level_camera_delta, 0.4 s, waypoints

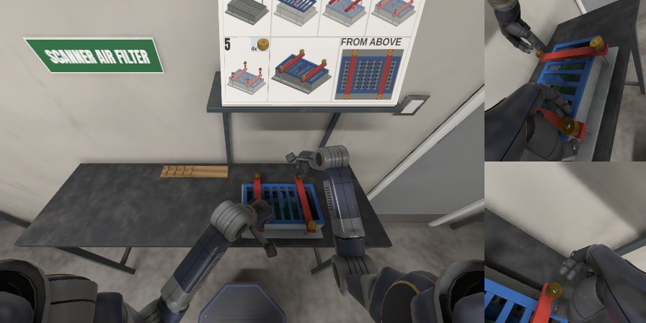R 243 560 435, 0 100 -1, 9 1 100, 40, tips 15 20 124, 24 74 125, 6 74 125, -10 40 67, -22 39 59. L 63 585 225, 0 100 0, -70 0 -71, 40, tips 15 -19 124, 24 -74 125, 7 -74 125, -10 -40 66, -22 -39 59. Base. Head 0 49. Camera 685, 0 75 66, 100 0 0

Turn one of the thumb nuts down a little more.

R500504499500447500499t500500500i500500500m500500500r500500500l500500500 L500500499500447500501t500500500i501500500m500500500r500500500l500500500 B500500500
